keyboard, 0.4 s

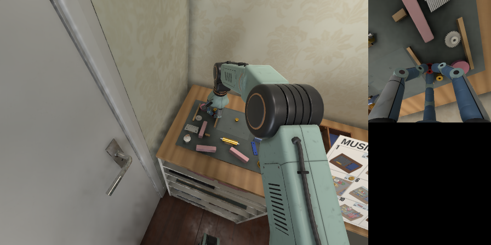R 151 655 515, 0 100 1, -20 -1 98, 10, tips 0 -12 146, 11 7 147, -12 7 147. Base. Camera 698, 0 82 58, 100 0 0

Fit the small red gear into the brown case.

> d80 r20 s18 q17 x10
